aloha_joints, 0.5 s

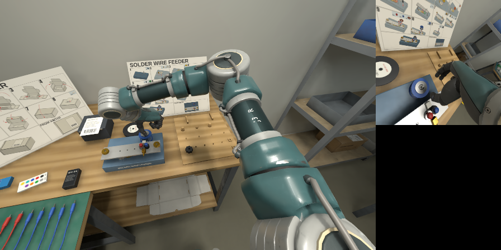R joints 102 27 -110 95 75 -103 138, 568 -132 114, 1 0 -100, 28 -96 0, 44, tips 15 17 124, 24 76 126, 6 76 125, -10 40 66, -21 39 59. Torso joints 608. Base. Head -31 44. Camera 125 -44 553, 61 -37 -70, -52 -86 0
[1.785, 0.480, -1.914, 1.651, 1.308, -1.799, 2.408, 0.46, 0.015, 0.017, 0.124, 0.024, 0.076, 0.126, 0.006, 0.076, 0.125, -0.010, 0.040, 0.066, -0.021, 0.039, 0.059, 0.608, 0.000, 0.000, 0.000, -0.542, 0.768]

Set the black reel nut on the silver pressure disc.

[1.839, 0.724, -2.058, 1.944, 1.321, -1.777, 2.621, 0.45, 0.015, 0.018, 0.124, 0.024, 0.076, 0.126, 0.006, 0.077, 0.125, -0.010, 0.040, 0.066, -0.021, 0.039, 0.059, 0.608, 0.000, 0.000, 0.000, -0.541, 0.769]
